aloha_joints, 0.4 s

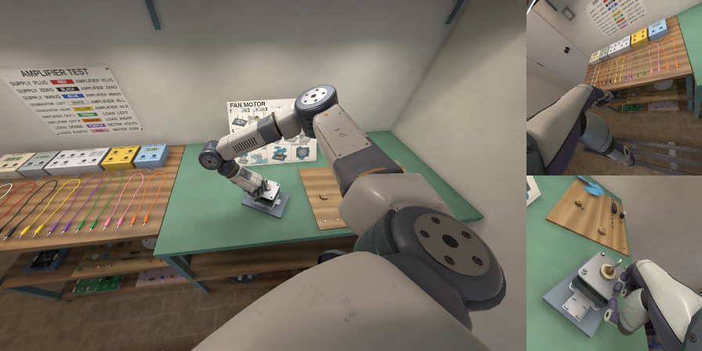R joints 92 33 -117 91 100 -105 -165, 465 -266 81, -4 -9 -99, -75 -66 9, 4, tips 18 33 106, 19 60 108, 6 43 74, -10 41 66, -21 40 59. L joints 91 97 -53 127 94 -89 31, 381 400 386, 0 0 -100, -100 0 0, 96, tips 15 12 123, 21 -106 124, 4 -106 125, -13 -107 122, -28 -104 102. Torso joints 702. Base. Camera 115 -47 614, 55 -40 -73, -59 -81 0
[1.594, 1.686, -0.928, 2.212, 1.639, -1.551, 0.548, 1.00, 0.015, 0.012, 0.123, 0.021, -0.106, 0.124, 0.004, -0.106, 0.125, -0.013, -0.107, 0.122, -0.028, -0.104, 0.102, 1.612, 0.578, -2.049, 1.580, 1.749, -1.837, -2.879, 0.04, 0.018, 0.033, 0.106, 0.019, 0.060, 0.108, 0.006, 0.043, 0.074, -0.010, 0.041, 0.066, -0.021, 0.040, 0.059, 0.702, 0.000, 0.000, 0.000]

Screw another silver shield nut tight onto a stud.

[1.595, 1.686, -0.927, 2.212, 1.639, -1.551, 0.549, 1.00, 0.015, 0.012, 0.123, 0.021, -0.106, 0.124, 0.004, -0.106, 0.125, -0.013, -0.107, 0.122, -0.028, -0.104, 0.102, 1.612, 0.578, -2.050, 1.579, 1.749, -1.837, -2.877, 0.00, 0.018, 0.038, 0.106, 0.019, 0.055, 0.108, 0.006, 0.044, 0.074, -0.010, 0.040, 0.066, -0.021, 0.039, 0.060, 0.702, 0.000, 0.000, 0.000]
